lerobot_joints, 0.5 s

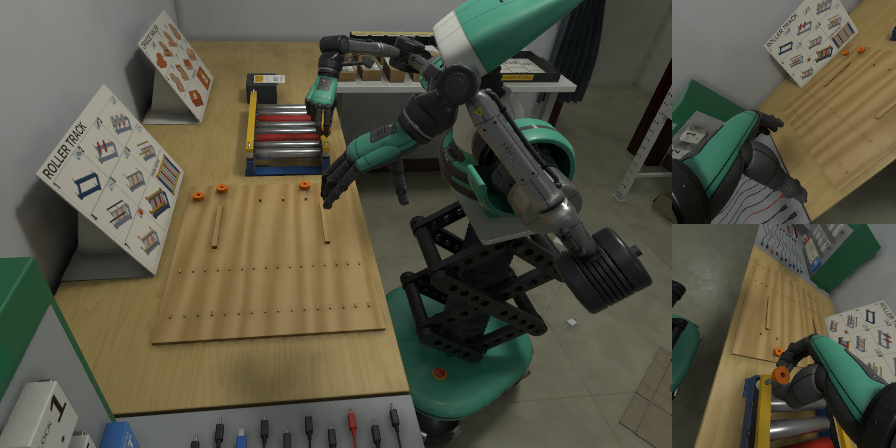R joints 80 83 -50 125 113 -71 -27, 426 -217 138, 0 0 -100, 38 92 0, 22, tips 15 29 124, 23 66 125, 6 65 125, -10 42 56, -22 41 51. L joints 132 88 -71 118 99 -96 23, 419 344 302, 0 0 -100, -99 17 0, 96, tips 15 12 123, 21 -106 124, 4 -106 125, -13 -107 122, -28 -104 102. Torso joints 148. Base. Camera 550 924 710, -11 -78 -62, -99 11 4
{"right_j1.pos": 80.5, "right_j2.pos": 83.1, "right_j3.pos": -50.2, "right_j4.pos": 124.9, "right_j5.pos": 112.9, "right_j6.pos": -70.8, "right_j7.pos": -26.6, "right_grip.pos": 23, "right_thumb_x.pos": 15.2, "right_thumb_y.pos": 28.9, "right_thumb_z.pos": 123.9, "right_index_x.pos": 23.4, "right_index_y.pos": 66.0, "right_index_z.pos": 125.3, "right_middle_x.pos": 5.6, "right_middle_y.pos": 65.3, "right_middle_z.pos": 125.2, "right_ring_x.pos": -10.0, "right_ring_y.pos": 42.1, "right_ring_z.pos": 56.1, "right_little_x.pos": -21.8, "right_little_y.pos": 41.0, "right_little_z.pos": 51.1, "left_j1.pos": 131.6, "left_j2.pos": 87.9, "left_j3.pos": -70.7, "left_j4.pos": 117.7, "left_j5.pos": 99.0, "left_j6.pos": -96.0, "left_j7.pos": 22.9, "left_grip.pos": 100, "left_thumb_x.pos": 15.1, "left_thumb_y.pos": 12.0, "left_thumb_z.pos": 123.1, "left_index_x.pos": 21.1, "left_index_y.pos": -105.7, "left_index_z.pos": 124.2, "left_middle_x.pos": 4.0, "left_middle_y.pos": -106.2, "left_middle_z.pos": 125.3, "left_ring_x.pos": -12.5, "left_ring_y.pos": -106.9, "left_ring_z.pos": 121.5, "left_little_x.pos": -28.1, "left_little_y.pos": -104.4, "left_little_z.pos": 102.2, "t1.pos": 147.7, "forward.pos": 0.0, "left.pos": 0.0, "turn_left.pos": 0.0}

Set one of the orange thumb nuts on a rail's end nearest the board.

{"right_j1.pos": 78.0, "right_j2.pos": 85.3, "right_j3.pos": -51.4, "right_j4.pos": 126.3, "right_j5.pos": 112.4, "right_j6.pos": -67.5, "right_j7.pos": -28.6, "right_grip.pos": 7, "right_thumb_x.pos": 16.1, "right_thumb_y.pos": 42.2, "right_thumb_z.pos": 120.1, "right_index_x.pos": 22.6, "right_index_y.pos": 58.7, "right_index_z.pos": 123.3, "right_middle_x.pos": 5.5, "right_middle_y.pos": 58.9, "right_middle_z.pos": 123.1, "right_ring_x.pos": -10.2, "right_ring_y.pos": 42.3, "right_ring_z.pos": 55.9, "right_little_x.pos": -21.4, "right_little_y.pos": 41.0, "right_little_z.pos": 51.1, "left_j1.pos": 131.6, "left_j2.pos": 87.9, "left_j3.pos": -70.7, "left_j4.pos": 117.7, "left_j5.pos": 99.0, "left_j6.pos": -96.0, "left_j7.pos": 22.9, "left_grip.pos": 100, "left_thumb_x.pos": 15.1, "left_thumb_y.pos": 12.0, "left_thumb_z.pos": 123.1, "left_index_x.pos": 21.1, "left_index_y.pos": -105.7, "left_index_z.pos": 124.2, "left_middle_x.pos": 4.0, "left_middle_y.pos": -106.2, "left_middle_z.pos": 125.3, "left_ring_x.pos": -12.5, "left_ring_y.pos": -106.9, "left_ring_z.pos": 121.5, "left_little_x.pos": -28.1, "left_little_y.pos": -104.4, "left_little_z.pos": 102.2, "t1.pos": 147.7, "forward.pos": 0.0, "left.pos": -0.1, "turn_left.pos": 0.0}
